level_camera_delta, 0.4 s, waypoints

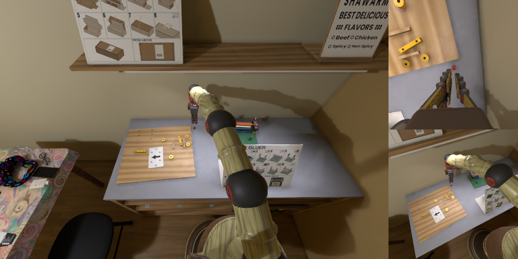R 6 831 725, 0 100 1, 12 -1 99, 9. Base. Camera 931, 0 79 61, 100 0 0

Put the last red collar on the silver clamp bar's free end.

R499577505500500501527 B500500500
